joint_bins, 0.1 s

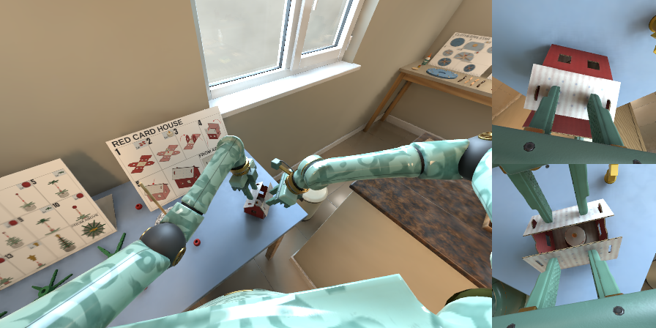R joints 82 51 -112 117 72 -45 28, 406 -144 104, 22 42 -88, 87 -49 -2, 36. L joints 41 -14 -33 66 75 -126 146, 443 -80 96, -17 -30 -94, 87 -50 1, 36. Torso joints 410. Base. Camera 120 -11 625, 66 -9 -75, -14 -99 0

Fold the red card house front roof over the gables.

127 125 129 125 128 128 129 84 128 128 128 128 128 128 128 83 128 128 128 128
